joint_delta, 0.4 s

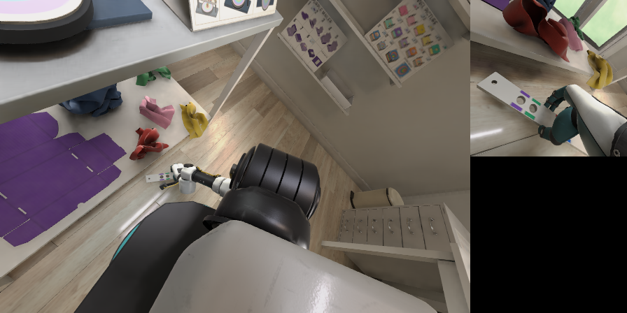R joints 7 18 67 144 25 -93, 281 -356 71, 0 0 -100, 69 -73 0, 34, tips 15 20 124, 23 69 125, 6 69 125, -10 43 56, -22 42 51. Torso joints 5. Base. Head -67 53. Camera 257 -70 1007, -21 -55 -81, -79 -39 48

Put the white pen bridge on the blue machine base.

R499500502500500500485t502526493i499486496m500488496r500500500l500500500 B468485549 E500500
